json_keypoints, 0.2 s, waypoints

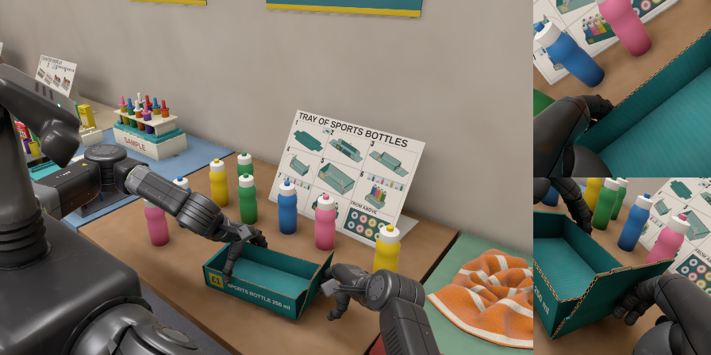R 462 -202 53, -4 38 -92, 73 65 23, 47, tips 15 16 124, 24 77 126, 6 78 126, -10 40 66, -22 39 60. L 453 19 53, 1 -5 -100, -100 -5 0, 96, tips 15 22 117, 21 -117 118, 4 -114 121, -13 -113 118, -28 -108 100. Base. Camera -103 -510 699, 68 56 -48, 61 -79 -4
{"right": {"points": [466.5, -247.9, 164.3, 437.6, -224.0, 45.5, 486.0, -180.8, 61.2], "thumb": [15.2, 15.5, 124.4], "index": [23.8, 76.6, 125.5], "middle": [5.9, 78.0, 125.6], "ring": [-9.7, 40.2, 66.2], "little": [-21.5, 39.0, 59.6]}, "left": {"points": [452.6, 24.8, 173.2, 395.5, 15.9, 53.1, 511.3, 22.0, 53.6], "thumb": [15.0, 21.7, 117.4], "index": [20.6, -116.7, 117.7], "middle": [4.3, -114.5, 120.7], "ring": [-12.6, -113.2, 118.0], "little": [-28.1, -108.1, 99.5]}, "base": [0.0, 0.0, 0.000]}

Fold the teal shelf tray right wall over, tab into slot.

{"right": {"points": [467.4, -235.3, 176.1, 442.5, -220.0, 54.9, 483.6, -169.2, 71.6], "thumb": [15.4, 16.1, 124.4], "index": [24.3, 77.5, 125.6], "middle": [5.9, 78.2, 125.6], "ring": [-9.8, 39.7, 66.0], "little": [-21.3, 39.0, 59.7]}, "left": {"points": [453.8, 19.2, 169.1, 395.7, 14.4, 49.3, 511.5, 21.0, 49.0], "thumb": [12.9, 15.2, 119.4], "index": [20.8, -108.1, 121.1], "middle": [4.9, -106.6, 122.7], "ring": [-12.3, -106.3, 120.1], "little": [-28.1, -108.0, 99.6]}, "base": [-0.1, -0.1, 0.000]}
